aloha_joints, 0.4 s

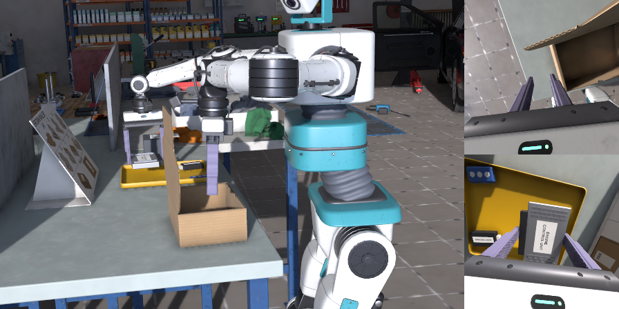R joints 87 45 -108 41 104 -76 -108, 568 -499 866, 0 0 -100, 98 20 0, 105. L joints 101 62 -99 135 91 -86 73, 332 225 962, 5 0 -100, 1 -100 0, 40. Torso joints 384. Base. Camera 306 1618 1355, -1 -97 -22, -100 2 -4
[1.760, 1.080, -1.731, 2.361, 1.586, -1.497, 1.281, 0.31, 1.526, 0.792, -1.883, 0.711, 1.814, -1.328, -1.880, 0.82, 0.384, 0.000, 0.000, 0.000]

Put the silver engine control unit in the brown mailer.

[1.760, 1.084, -1.731, 2.365, 1.585, -1.497, 1.281, 0.31, 1.583, 0.875, -1.893, 0.938, 1.765, -1.325, -1.735, 0.74, 0.384, 0.000, 0.000, 0.000]
